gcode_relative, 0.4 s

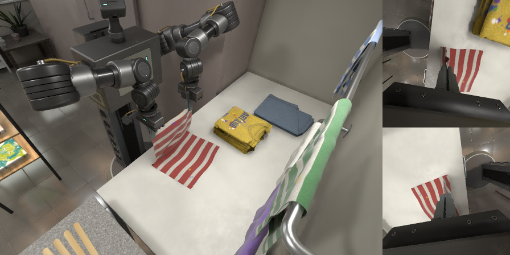R 406 -170 1032, 0 0 -100, -100 3 0, 2. L 402 80 1017, 0 0 -100, 100 -3 0, 2. Base. Camera 852 -518 1649, -41 56 -72, 78 62 4

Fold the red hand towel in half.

T1 G91 G1 X0.0 Y0.0 Z0.0 A0.0 B0.0 C0.0 S0.0
T2 G91 G1 X0.0 Y0.0 Z0.0 A0.0 B0.0 C0.0 S0.0
